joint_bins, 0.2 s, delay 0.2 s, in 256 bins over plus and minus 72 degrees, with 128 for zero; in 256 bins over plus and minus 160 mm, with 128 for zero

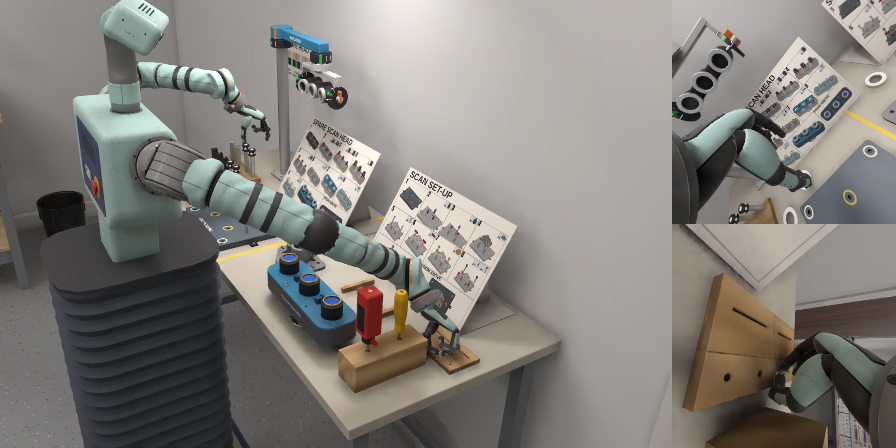R joints 56 46 -87 42 65 -73 91, 518 -532 813, -36 -35 -87, 70 -72 0, 1, tips 15 29 90, 15 47 91, 6 37 58. L joints 48 88 -42 127 86 -76 74, 442 300 1090, 0 1 -100, -100 9 0, 40, tips 13 -3 105, 13 -75 105, 6 -37 62. Torso joints 331. Base. Camera -284 -1411 1746, 45 77 -46, 86 -50 1

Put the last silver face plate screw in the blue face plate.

130 134 129 137 129 123 131 2 128 128 128 128 128 128 128 128 128 128 128 128 128 128 128 128 126 128 128 128 128 128 128 128 128 128 128 128 128 128
